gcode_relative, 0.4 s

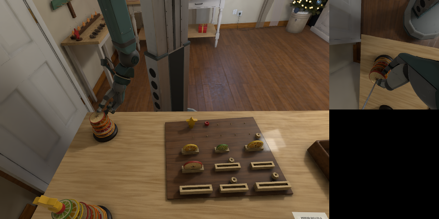R 76 -524 112, 14 -96 -26, -13 24 -96, 4, tips 15 33 124, 16 61 125, 6 44 73. Base. Camera 597 -621 564, -55 43 -71, 67 74 -7

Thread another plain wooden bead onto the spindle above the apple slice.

G91 G1 X5.8 Y47.5 Z1.1 A-0.2 B2.1 C3.7 S7.2
M100 (thumb) -0.6 -4.4 0.0
M100 (index) -0.4 4.6 0.0
M100 (middle) -0.1 -0.2 1.2
